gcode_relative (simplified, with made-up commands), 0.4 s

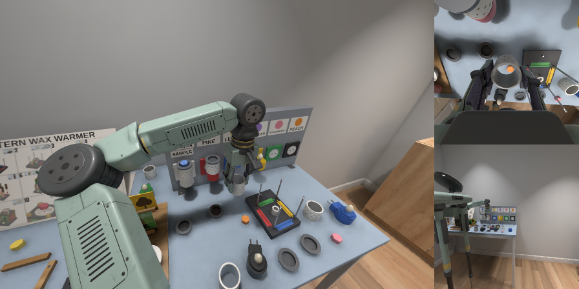R 557 -201 149, 2 1 -100, 6 -100 -1, 50. Base. Camera 242 -28 499, 82 -27 -51, -31 -95 0

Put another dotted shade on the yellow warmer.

G91 G1 X49.2 Y-72.6 Z40.0 A-0.2 B0.1 C-2.0 S47.7
